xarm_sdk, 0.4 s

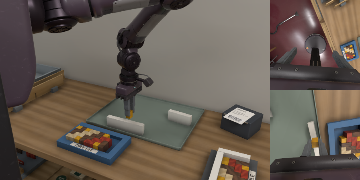R 206 -508 959, 1 -2 -100, -44 90 -2, 19. L 373 42 1257, 0 0 -100, 0 -100 0, 110. Base. Camera -606 -36 1470, 78 -48 -41, -52 -86 1
right.set_servo_cartesian([205.7, -508.0, 958.8, -178.7, -0.2, -153.6])
right.set_gripper_position(147)
left.set_servo_cartesian([373.0, 42.0, 1256.8, -179.8, 0.2, 0.0])
left.set_gripper_position(850)
base.move(0.0, 0.0, 0.0)

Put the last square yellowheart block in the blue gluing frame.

right.set_servo_cartesian([169.0, -427.0, 945.0, -179.9, 0.0, -148.8])
right.set_gripper_position(86)
left.set_servo_cartesian([372.9, 41.8, 1256.8, -179.9, 0.1, 0.0])
